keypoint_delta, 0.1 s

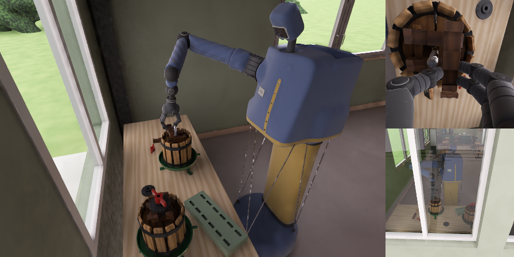R -179 768 1243, -13 99 -3, -96 -13 -26, 24, tips 0 -23 176, 15 23 178, -15 24 177. Base. Camera 1095, -2 54 84, 100 4 0

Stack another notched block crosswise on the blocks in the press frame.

R500502500485498495514501503t500527488i500479492m500480492 B500500500
